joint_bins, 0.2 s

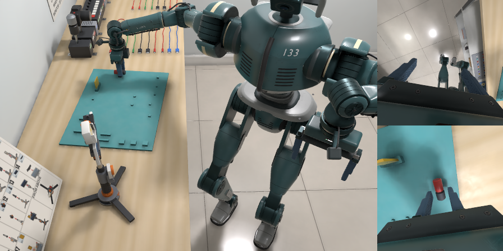R joints 117 137 -114 84 -109 82 15, 48 -688 44, 0 -1 -100, -89 -45 0, 38. L joints 129 57 -107 112 -65 98 -127, 387 253 353, 0 0 -100, 0 -100 0, 110. Torso joints 374. Base. Camera 1003 269 1025, -59 -37 -71, -53 85 0

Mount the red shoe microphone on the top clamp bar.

130 128 126 126 127 127 127 88 128 128 128 128 128 128 128 255 128 128 128 128
